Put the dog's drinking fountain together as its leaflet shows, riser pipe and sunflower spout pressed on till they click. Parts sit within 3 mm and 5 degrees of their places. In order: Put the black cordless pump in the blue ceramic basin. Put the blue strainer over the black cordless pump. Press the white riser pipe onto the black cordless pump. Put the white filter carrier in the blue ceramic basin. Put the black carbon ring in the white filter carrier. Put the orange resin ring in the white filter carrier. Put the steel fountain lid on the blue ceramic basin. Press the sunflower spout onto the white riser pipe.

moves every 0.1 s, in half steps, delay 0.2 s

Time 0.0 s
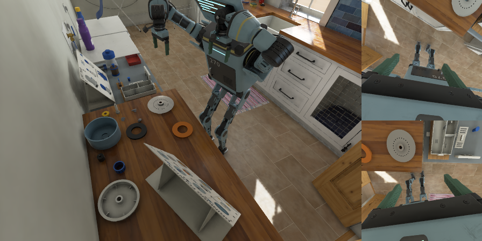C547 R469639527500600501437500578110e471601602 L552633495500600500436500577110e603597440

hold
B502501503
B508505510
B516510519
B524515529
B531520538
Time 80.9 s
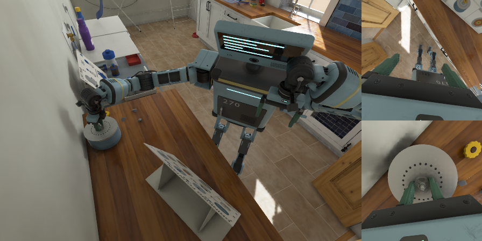C547 R388694419486599502507499600037e449654471 L590633374500600500411500545110e660602355

R500498500
R500480500
R500458500
R499434506
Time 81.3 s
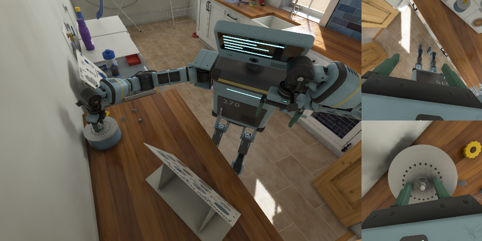C547 R388694419486599503507499600055e449654471 L590633374500600500411500545110e660602355

R496426517500502502500
R489448550501504504500
R482480583500504502523
R476498600500504502500
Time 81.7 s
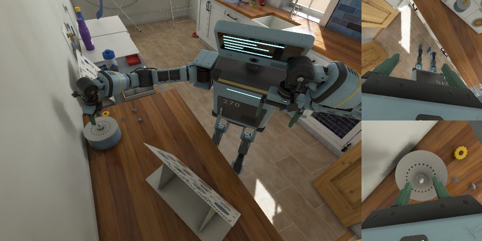C547 R387680422484599502508499600055e449649470 L590633374500600500411500545110e660602355

R476502600
R478504598498504502500
R479512596498504502500
R480534586501504504500
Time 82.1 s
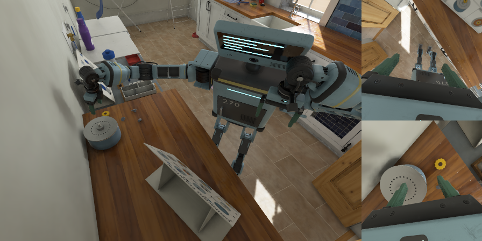C547 R382679444483598503511499599078e449648486 L590633374500600500411500545110e660602355

R482558571501504504500
R488574546500504502500
R495576523500504502500
R499564506
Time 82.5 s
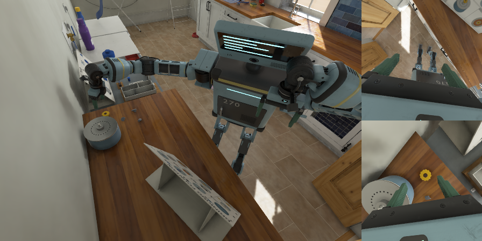C547 R378688461480598503514500599078e451649501 L590633374500600500411500545110e660602355

R500546500
R500522500
R500506502
hold
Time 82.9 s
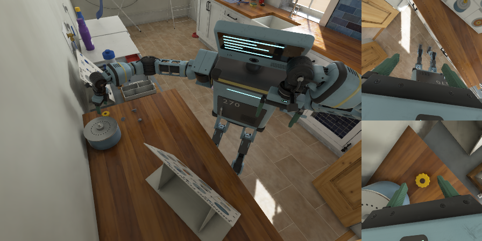C547 R377701463480598504515499599078e452650505 L590633374500600500411500545110e660602355

R500500500
R500500498500502500500
hold
R500500500
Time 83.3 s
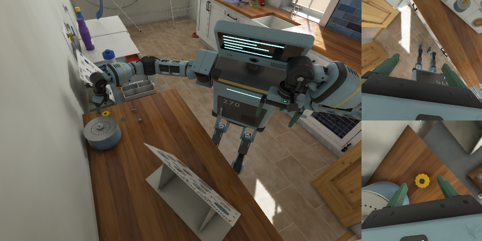C547 R377701463480598504516500599078e452650505 L590633374500600500411500545110e660602355

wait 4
R498500502
hold
R500500500
hold
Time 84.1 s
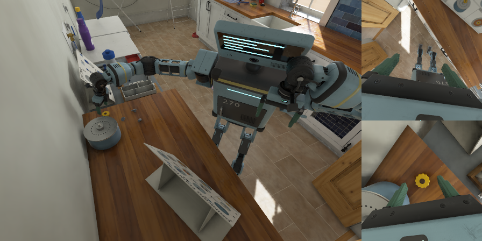C547 R377701463480598504516500599078e452650505 L590633374500600500411500545110e660602355

hold
R500516500
R502534500
R502542500
R502542500
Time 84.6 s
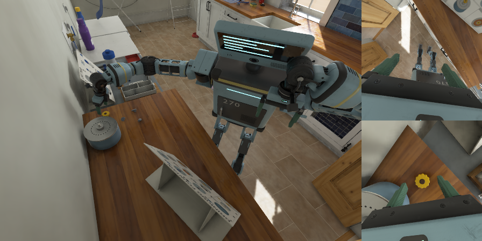C547 R377702463480598504516500599078e452650505 L590633374500600500411500545110e660602355

R504538497
R504530497
R500516498
R500506500
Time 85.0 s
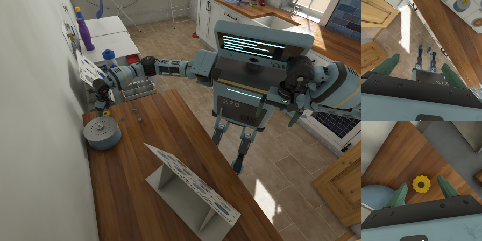C547 R378711463480598504516500599078e452652505 L590633374500600500411500545110e660602355

hold
hold
R500498500500502500460
R500500500500502500460
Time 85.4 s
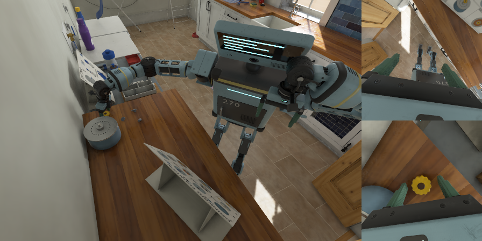C547 R378714463480598504516500599078e452652505 L590633374500600500411500545110e660602355

R500500500500500500460
R500500500500498500460
R500500500500500500460
R500500500500500500490
